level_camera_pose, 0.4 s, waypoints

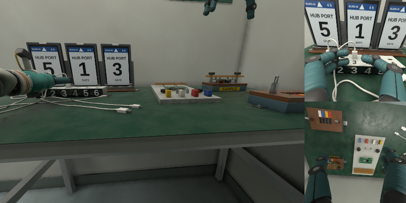R 231 -170 391, 0 100 0, -97 0 -24, 126, tips 0 -75 146, 12 74 147, -12 74 147. L -340 32 430, -9 3 100, 100 1 9, 25, tips 0 21 129, 12 -21 130, -12 -20 130. Base. Camera 103, 0 26 97, 100 0 0
R558458348500600500403500476126t500500500i500500500m500500500 L415508358491503600600501509025t500500500i500500500m500500500 B500500500

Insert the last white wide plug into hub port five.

L425498348477526594592474530024t500501500m500499500
